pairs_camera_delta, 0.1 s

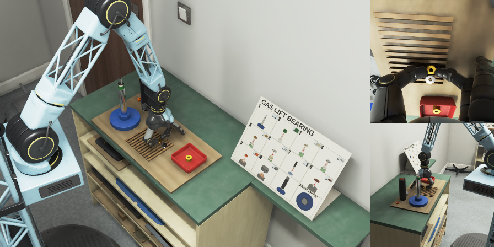R -109 73 2004, 0 72 69, 74 -46 49, 15, tips 0 -22 158, 30 108 170, 0 15 160, -30 106 171. Camera 2269, 0 -72 -69

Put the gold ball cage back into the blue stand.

position x=+0 y=-5 z=-5 grip=-14 thumb thumb_x=+0 thumb_y=+5 thumb_z=-2 index index_x=+0 index_y=-3 index_z=+2 middle middle_x=+0 middle_y=-8 middle_z=-4 ring ring_x=+0 ring_y=-2 ring_z=+1
